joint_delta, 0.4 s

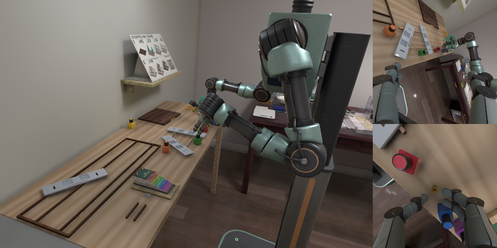R joints 14 22 78 21 -93 26, 488 -391 55, -1 0 -100, 86 -51 -1, 26, tips 0 -22 146, 12 21 147, -12 21 147. L joints -30 13 139 60 -72 95, 330 75 251, 35 -79 -50, -27 -60 75, 126, tips 0 75 145, 12 -74 147, -12 -74 147. Torso joints 833. Base. Camera -8 975 615, 40 -83 -39, -89 -45 5

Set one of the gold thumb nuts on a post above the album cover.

R501494484494515497499t500500500i500500501m500499500 L501500500500500500500t500500500i500501500m500500500 B500500500
